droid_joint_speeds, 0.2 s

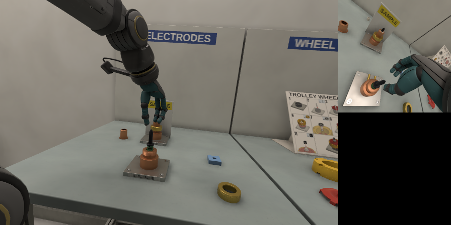R joints 19 -27 -2 128 -7 43 10, 365 -120 995, 0 0 -100, 89 -46 0, 30, tips 13 18 105, 20 61 105, 6 61 105. Torso joints 437. Base. Camera -30 -207 1087, 98 11 -17, 12 -99 9

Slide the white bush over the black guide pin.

[0.00, 0.01, 0.01, -0.01, 0.00, 0.00, 0.01, 0.63, 0.000, 0.000, 0.000, 0.000, 0.000, 0.000, 0.000, 0.000, 0.000, 0.000, 0.000, 0.000, 0.00]
